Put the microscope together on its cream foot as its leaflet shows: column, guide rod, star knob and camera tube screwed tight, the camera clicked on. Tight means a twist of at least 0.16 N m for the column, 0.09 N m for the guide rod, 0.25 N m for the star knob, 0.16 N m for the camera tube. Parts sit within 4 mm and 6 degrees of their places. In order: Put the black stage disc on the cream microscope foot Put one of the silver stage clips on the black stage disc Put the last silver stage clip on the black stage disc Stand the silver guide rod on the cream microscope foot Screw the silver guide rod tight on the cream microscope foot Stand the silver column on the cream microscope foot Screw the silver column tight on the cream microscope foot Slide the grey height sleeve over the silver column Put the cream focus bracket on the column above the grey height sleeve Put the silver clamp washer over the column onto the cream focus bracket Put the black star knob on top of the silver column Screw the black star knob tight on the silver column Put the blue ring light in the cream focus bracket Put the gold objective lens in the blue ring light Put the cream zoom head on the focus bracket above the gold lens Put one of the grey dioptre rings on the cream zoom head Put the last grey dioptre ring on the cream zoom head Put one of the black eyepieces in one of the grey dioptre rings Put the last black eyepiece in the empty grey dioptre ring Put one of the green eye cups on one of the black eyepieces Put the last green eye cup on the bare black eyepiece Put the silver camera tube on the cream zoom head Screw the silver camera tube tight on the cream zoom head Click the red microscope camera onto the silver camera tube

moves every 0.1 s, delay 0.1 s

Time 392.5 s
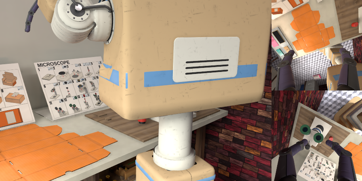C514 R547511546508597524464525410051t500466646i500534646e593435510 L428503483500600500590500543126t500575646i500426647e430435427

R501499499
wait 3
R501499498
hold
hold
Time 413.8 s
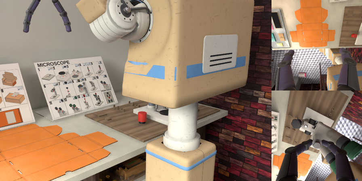C514 R537532570500600500586500449021t500482645i500519646e591451576 L428503476500600500571500571126t500575646i500426647e449435423

R500498499500556500500e498493495
R500498498500557500500
R500498498500557501500
R500498498500556501500e499502501
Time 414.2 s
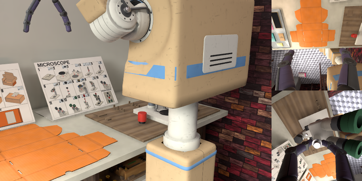C514 R537532570500600501525501403021t500482645i500519646e590450575 L428503475500600500571500571126t500575646i500426647e449435423

R501498499500556500500
R501498498500556500500
R500498498500556500500
R500498498500557501500e499497498
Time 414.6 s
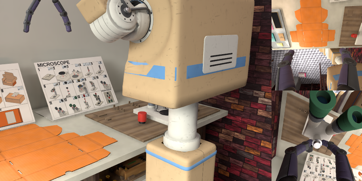C514 R537532570500600501449501414021t500482645i500519646e590451576 L428503476500600500571500571126t500575646i500426647e449435423

R500498499500557501500e500493494
R500497498500555501500
R500497498500556500500
R500498499500557500500e498501502
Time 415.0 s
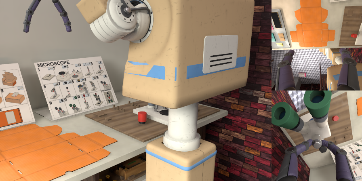C514 R537532570500600501403500476021t500482645i500519646e591450575 L429503475500600500571500571126t500575646i500426647e449436423

R500498499500555501500
R500497498500549501500
R500497498500541501500
R500497499500524500500
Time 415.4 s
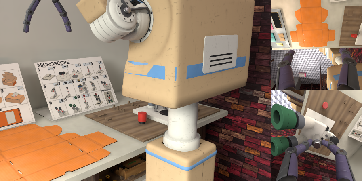C514 R537532570500600501413499550021t500482645i500519646e590451576 L428503475500600500571500571126t500575646i500426647e449435423

R500497499500510500500
hold
hold
R500497499500498500500t500521491i500470486
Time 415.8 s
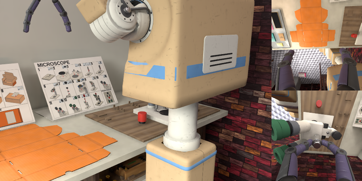C514 R537532570500600501426500567021t500482645i500519646e590452576 L428503475500600500571500571126t500575646i500426647e449435423

R500497499500495500500t500507498i500489497
R500497498500489500500t500499500i500501500e499496497
R500498498500483500500t500497500i500503500
R501498498500473500500t500496499i500505499
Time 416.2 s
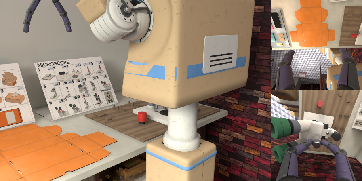C514 R537532570500600500421500562024t500480646i500520646e590451576 L428503475500600500571500571126t500575646i500426647e449435423

R501499499500464500500i500504500
R501499499501455500500t500497500
R501499499501449499500t500498501e498496497
R501498499500446499500t500498501i500502501
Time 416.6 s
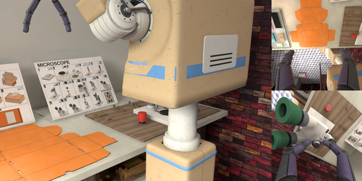C514 R537532570499600501402499518032t500476645i500524646e591451576 L428503475500600500571500571126t500575646i500426647e449435423

R501499499500445499500
R501499499500445500500t500499500e499497498
R501499499500444500500
R501498499500444500500
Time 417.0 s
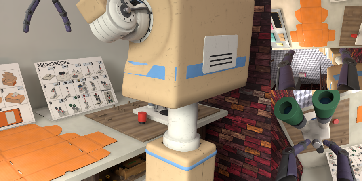C514 R537532570500600500417500445036t500474646i500526647e591450575 L428503475500600500571500571126t500575646i500426647e449435423

R500499498501444500500
R500499499501445500500e497496496
R500499499501444499500
R501498499500443499500
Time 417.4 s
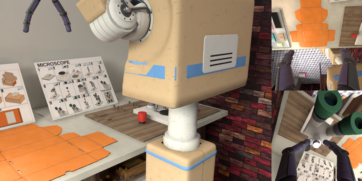C514 R537532570499600501479500402036t500473646i500526647e591449574 L428503475500600500571500571126t500575646i500426647e449435423

R501498499500444500500
R501499499500445500500e499497497
R501499499501445500500e498500500
R501499498501444500500
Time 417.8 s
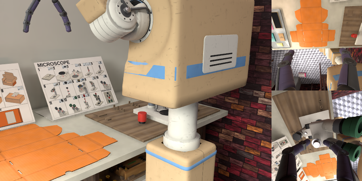C514 R537532570500600500555500417036t500473646i500526647e591448573 L428503475500600500571500571126t500575646i500426647e449435423

R501499499500444500500
R500499499500445499500
R500498499500445499500
R501498499501445500500
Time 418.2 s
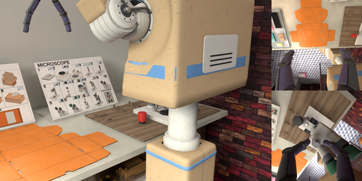C514 R537532570500600500598500480036t500473646i500526647e591448573 L428503475500600500571500571126t500575646i500426647e449435423

R501499499500444500500
R501499499500443500500
R501499499500445500500
R501499499500444500500
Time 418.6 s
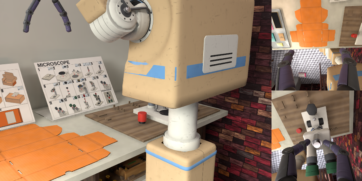C514 R537532570500600500583500555036t500473646i500526647e591448573 L428503475500600500571500571126t500575646i500426647e449435423

R501499499500444500500
R500498499500444500500
R500498499501446500500
R501499499501451500500
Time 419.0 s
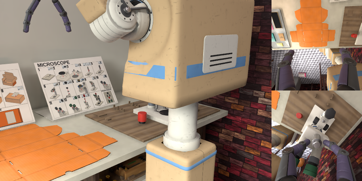C514 R537532570500600500520500598036t500473646i500526647e591448573 L428503475500600500571500571126t500575646i500426647e449435423

R501499499500460499500
R501498499500475499500
R500497499
R500497498
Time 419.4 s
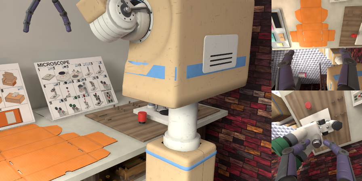C514 R537532570500600501465499594036t500473646i500526647e591448573 L428503475500600500571500571126t500575646i500426647e449435423

R501497498500500500500
R501498499
hold
Rt500505500i500495500
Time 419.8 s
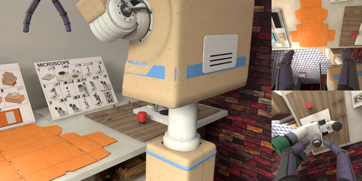C514 R537531570500600501463499593036t500473646i500526647e591447572 L428503475500600500571500571126t500575646i500426647e449435423

R501499499500502500500
R501499499500505500500t500505500i500494500
R501499499500509501500t500504500i500494500
R501499499500514501500t500504500i500498500
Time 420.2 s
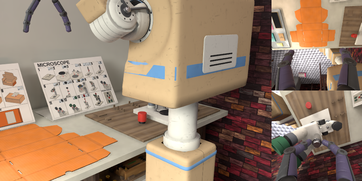C514 R537531570500600501466499594027t500478646i500522647e591447573 L428503475500600500571500571126t500575646i500426647e449435423

R501499498500524500500t500505498i500492497e498499499
R500499498500534500500t500515494i500476490
R500498499500544500500t500524488i500463479
R500498499500552501500t500526486i500460476
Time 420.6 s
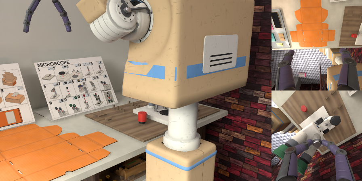C514 R537531570500600501497499600022t500481645i500520647e591448573 L428503475500600500571500571126t500575646i500426647e449435423

R501498499500556501500t500527487i500460477
R501498498500556501500e499501501
R501498499500555500500
R501497499500556500500
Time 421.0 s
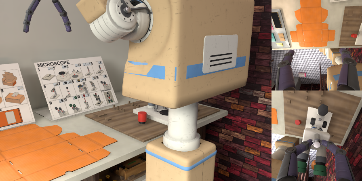C514 R537531570499600500566500575021t500482645i500519646e591449574 L428503475500600500571500571126t500575646i500426647e449435423

R500498499500556500500
R500498499500555501500e498501501
R501497498500556501500
R501497498500555500500
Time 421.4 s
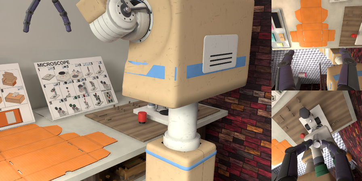C514 R537531570500600500600500505021t500482645i500519646e591450575 L428503476500600500571500571126t500575646i500426647e449435423

R500498498500557500500
R500498499500556500500e498501501
R501498498500557501500
R501497498500556501500e499495496
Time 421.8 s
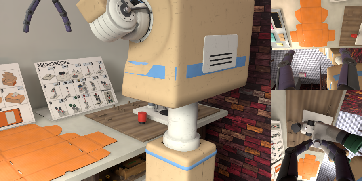C514 R537531570500600501575500433021t500482645i500519646e590451576 L428503476500600500571500571126t500575646i500426647e449435423

R500497498500556500500
R500498498500556500500e498497497
R500498499500556501500
R501498499500557501500
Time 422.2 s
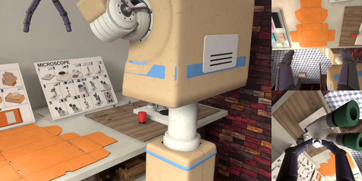C514 R537531570500600501506501400021t500482645i500519646e590450575 L428503475500600500571500571126t500575646i500426647e449435423

R500498498500556500500e498501502
R500497498499557500500
R500497498500556501500
R500498499500557501500e500496497
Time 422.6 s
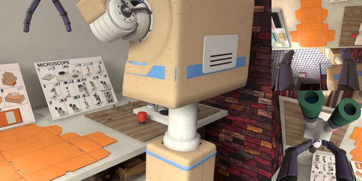C514 R537531570500600501433500426021t500482645i500519646e590451575 L428503476500600500571500571126t500575646i500426647e449435423

R501498499500556500500
R500497498500556500500e498496497
R500497498500556501500
R500497498500556501500
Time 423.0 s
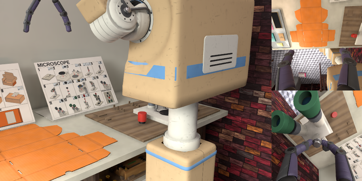C514 R537531570500600501400500495021t500482645i500519646e590450575 L428503475500600500571500571126t500575646i500426647e449435423

R500497499500550501500e498501502
R500497499500541500500
R500497498500525500500
hold
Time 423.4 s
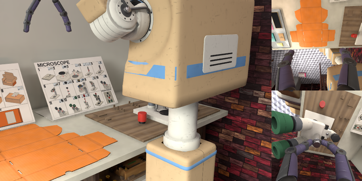C514 R537531570500600501420500560021t500481645i500519646e590451575 L428503476500600500571500571126t500575646i500426647e449435423

hold
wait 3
R500496498
hold
hold
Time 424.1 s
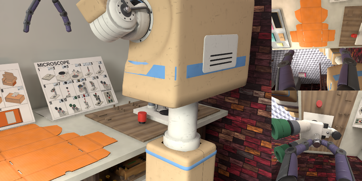C514 R537531570500600500425500567021t500481645i500519646e590451576 L428503476500600500571500571126t500575646i500426647e448435423

hold
R500496499500499500500t500514494i500478491
R500496499500496500500t500499500i500499500
R500497498500489500500t500498500i500502500
R501497498500482500500t500497500i500504500
R501498498500474500500t500495500i500506500
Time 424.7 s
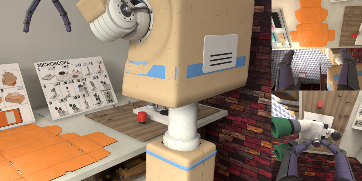C514 R537531570500600500421500561025t500479646i500521647e590451576 L428503476500600500571500571126t500575646i500426647e448435423

R501499499500465500500t500494500i500506499e499497497
R501499499500456500500t500497500i500503500
R501498499501448500500t500499500
R501499499501445499500
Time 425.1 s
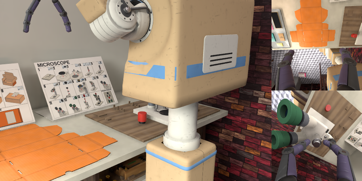C514 R537531570500600500402500519036t500473646i500526646e591450575 L428503475500600500571500571126t500575646i500426647e448435423

R500499499501444499500e497497497
R500499499500444499500
R501498499500443500500
R501499499500445500500e499496497
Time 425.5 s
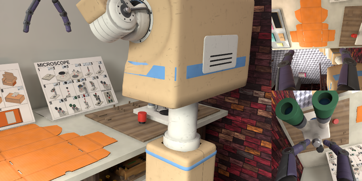C514 R537531570500600501417500444037t500473646i500526647e591449574 L428503475500600500571500571126t500575646i500426647e449436423

R501499499500444500500
R501499499501444499500
R501498499501444499500
R500498499500445500500e498496497
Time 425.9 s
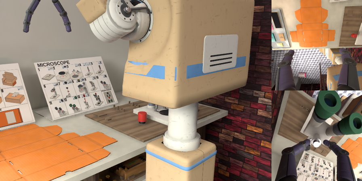C514 R537531570500600500480500402037t500473646i500526647e591448573 L428503475500600500571500571126t500575646i500426647e449435423

R500498498500444500500
R501499498500444500500
R501499499501445499500e498505504
R501499499500445500500
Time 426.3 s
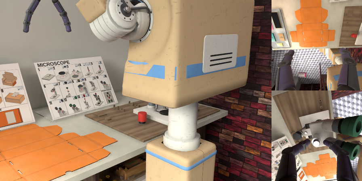C514 R537531570500600500556501417037t500473646i500526647e591447572 L428503475500600500571500571126t500575646i500426647e448435423

R501499499500445500500
R501499499500444500500
R501499499501445499500e497495496
R500499499501444499500
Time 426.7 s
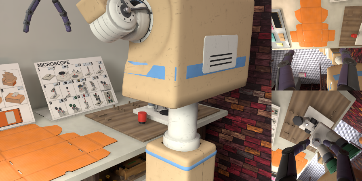C514 R537531570500600500598500480037t500473646i500526647e591448573 L428503475500600500571500571126t500575646i500426647e449435423

R500498499500444500500
R500498499500445500500e499504504
R501499499500445500500
R501499499500444500500
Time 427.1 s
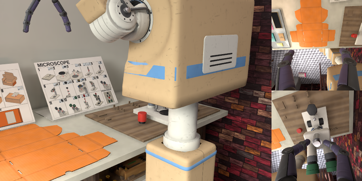C514 R537531570500600501584500555037t500473646i500526647e591447573 L428503475500600500571500571126t500575646i500426647e449435423

R501499499500445500500
R501498499500445500500
R501499499501445499500e498496496
R501499499501451500500
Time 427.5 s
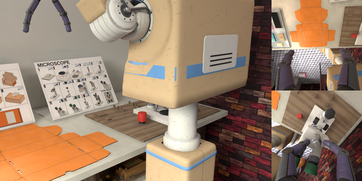C514 R537531570500600500520500598037t500473646i500526647e591448573 L428503475500600500571500571126t500575646i500426647e449435423

R501499498500459500500
R500498498500476500500
R500498499500490500500
hold
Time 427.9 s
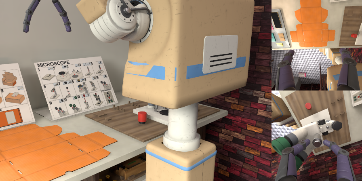C514 R537531570500600501465499594037t500473646i500526647e591447572 L428503475500600500571500571126t500575646i500426647e449436423

R501499499
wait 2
R501500499
R502501499
hold
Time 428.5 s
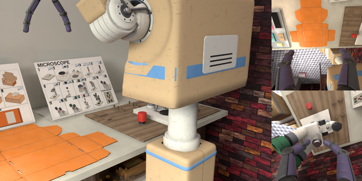C514 R537531570499600501463499593037t500473646i500526647e591447572 L428503475500600500571500571126t500575646i500426647e449436423

R501499499
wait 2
R501499499500501500500t500504500i500495500
R501499499500503500500
R501499499500506500500t500504500i500495500
